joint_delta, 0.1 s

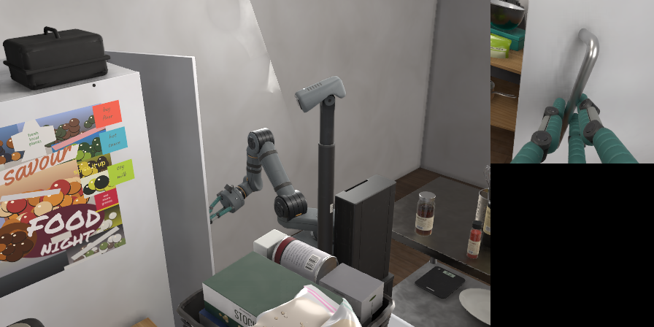R joints -33 42 37 132 50 92 -76, 461 328 1031, -2 96 -27, 49 24 84, 19. Torso joints 744. Base. Camera -1029 1271 2078, 71 -57 -41, -64 -77 -5

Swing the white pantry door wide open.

R559498516457455523514481
